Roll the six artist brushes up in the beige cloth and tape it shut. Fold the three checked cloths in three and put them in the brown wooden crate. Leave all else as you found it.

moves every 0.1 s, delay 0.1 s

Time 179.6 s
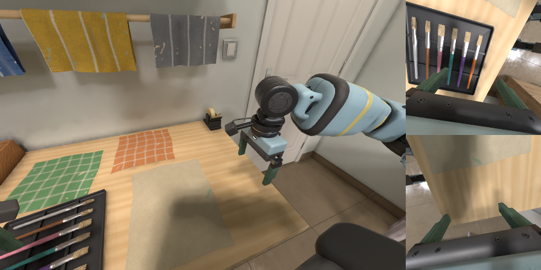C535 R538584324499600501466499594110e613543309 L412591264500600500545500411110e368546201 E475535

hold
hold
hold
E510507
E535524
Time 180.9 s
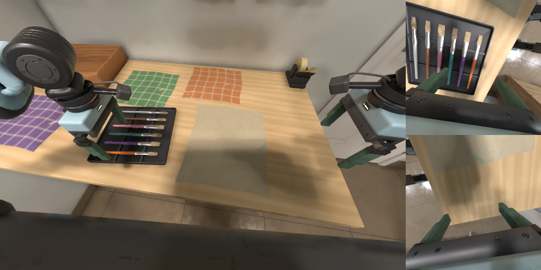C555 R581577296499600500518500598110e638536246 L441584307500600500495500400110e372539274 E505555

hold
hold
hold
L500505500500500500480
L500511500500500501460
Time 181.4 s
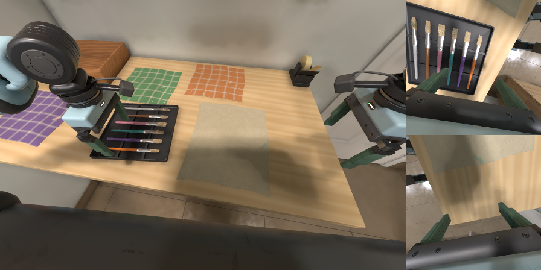C555 R582577295499600500518500598110e638536245 L442585307500600500495500400100e372539274 E505555

L501514500
L501513499500500500464
L500513499
L500513500500500500473
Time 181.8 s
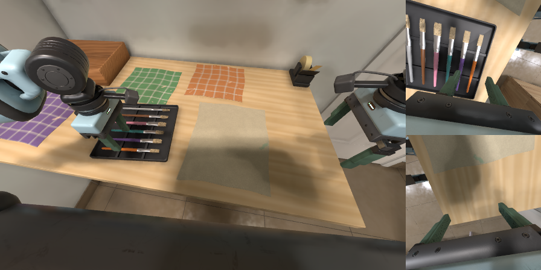C555 R582577295499600500518500598110e638536245 L442591307500600500495500400050e372541274 E505555

L501513500
L501513500
L500514500
L500517500
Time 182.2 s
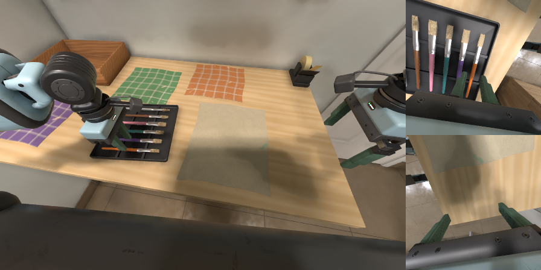C555 R582577295499600500518500598110e638536245 L442597307500600500495500400030e372544275 E505555

L499517500
L500516500
L500510500
hold
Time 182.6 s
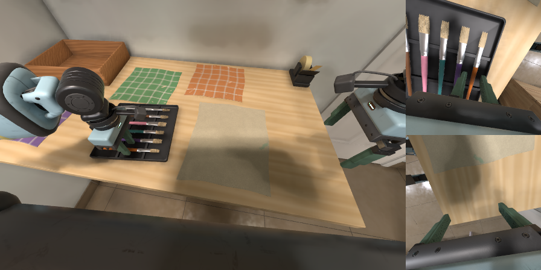C555 R582577295499600500518500598110e638536245 L442603307500600500495500400030e372546274 E505555

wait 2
L500501500
L500504500
L500506500
L500506500
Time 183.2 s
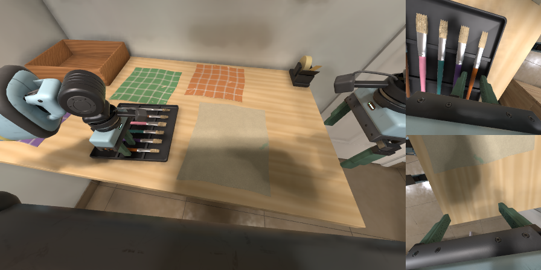C555 R582577295499600500518500598110e638536245 L442604307500600500495500400030e372547274 E505555

L501505500
L501505500501499500500e501498501
L500506500
L500504500
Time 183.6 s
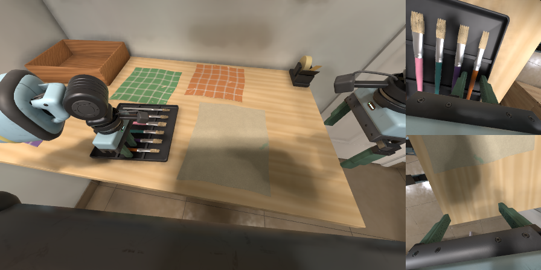C555 R582577295499600500518500598110e638536245 L442606307500600500495500400030e372547275 E505555

L500502500
hold
L500500500
hold
L500500500500500500495
hold
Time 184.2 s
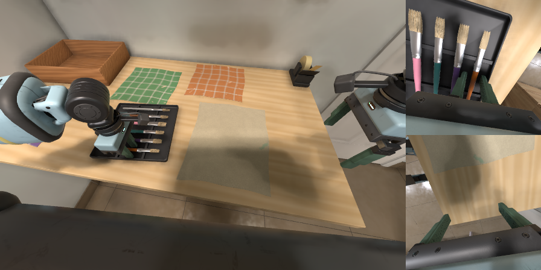C555 R582577295499600500518500598110e638536245 L442607307500600501496501400030e372547275 E505555

L500500500500500500495
hold
L500500500500500500495
hold
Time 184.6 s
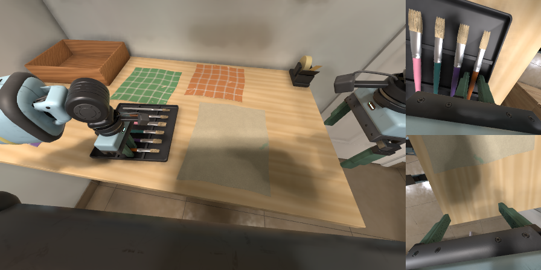C555 R582577295499600500518500598110e638536245 L442607307500600501496501400015e372547275 E505555

L500500500500500500495
hold
L500500500500500500497
hold
hold
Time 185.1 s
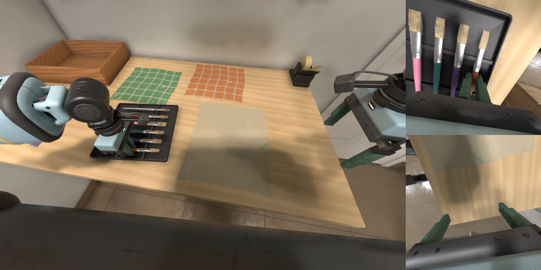C555 R582577295499600500518500598110e638536245 L442607307500600501496501400010e372547275 E505555

hold
L500492500
L501485500
L504482500
L508484499499501500500
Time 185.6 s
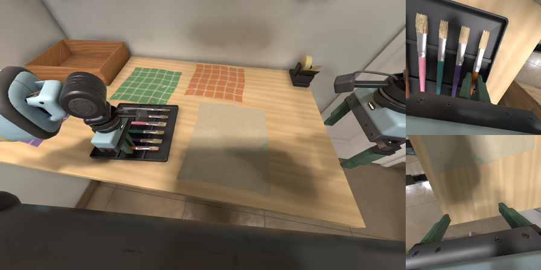C555 R582577295499600500518500598110e638536245 L443602307500600501496501400010e373546275 E505555

L515486498
L522489497500501500500
L527492496500501500500
L530495496500502500500
